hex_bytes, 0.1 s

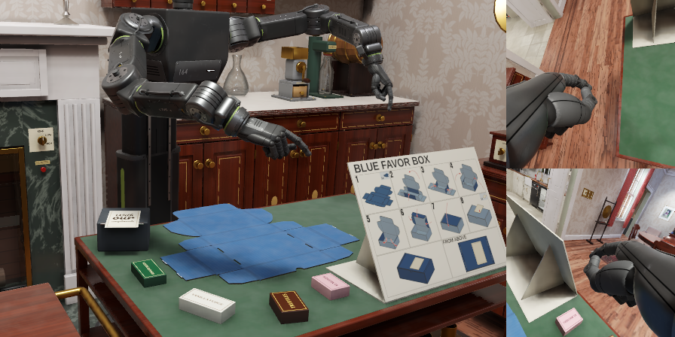R 77 287 1162, 46 86 22, 82 -32 -47, 0, tips 28 66 79, 24 92 102, 5 34 53, -8 31 49, -19 32 46. L 381 234 1745, -31 95 -5, -90 -28 34, 0, tips 27 -66 79, 24 -92 102, 4 -34 54, -8 -32 49, -18 -32 46. Base. Camera 556, 1 26 97, 100 -4 0

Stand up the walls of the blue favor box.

74D6C982C89E776717FFF800800800800800800800800800800800800800800800804803800800800800FFF800800800800800800800800800800800800800800800800800800
